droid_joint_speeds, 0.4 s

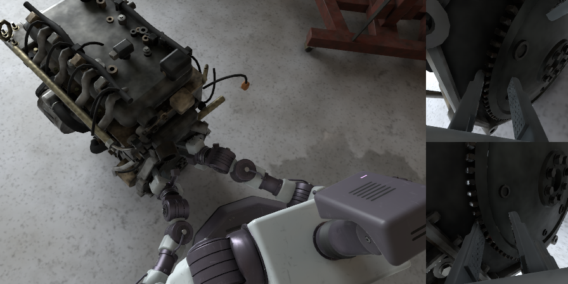R joints 13 -3 -47 89 1 -48 -65, 509 168 299, 61 51 -60, -62 -16 -77, 36. L joints -11 35 -38 111 35 -38 -24, 460 261 262, 83 8 -55, -36 -68 -64, 34. Torso joints 252. Camera 79 272 1416, 34 -20 -92, -32 -94 8

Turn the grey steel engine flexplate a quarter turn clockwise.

[-0.01, 0.02, 0.05, 0.00, -0.08, 0.04, 0.06, 0.75, 0.02, -0.01, -0.01, 0.02, 0.01, -0.06, -0.06, 0.76, 0.000]
